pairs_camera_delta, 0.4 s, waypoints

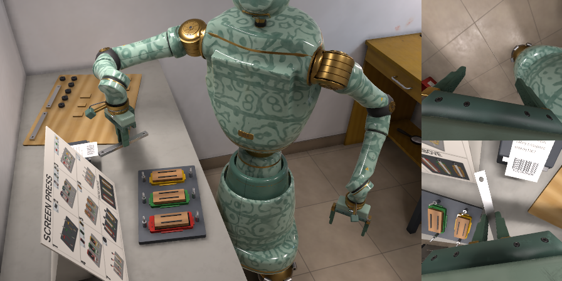R -280 1 1331, 0 79 61, -65 -47 60, 17. L 514 323 1566, 0 79 61, -87 -30 39, 110. Base. Camera 1744, 0 -79 -61

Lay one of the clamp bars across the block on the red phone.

R: position x=+85 y=+74 z=-94 rotation rx=-0.6 ry=+14.2 rz=+11.3 grip=-6 | L: position x=+0 y=+0 z=+0 rotation rx=+0.0 ry=+0.0 rz=+0.0 | base forward=+0 left=+0 turn_left=+0.0
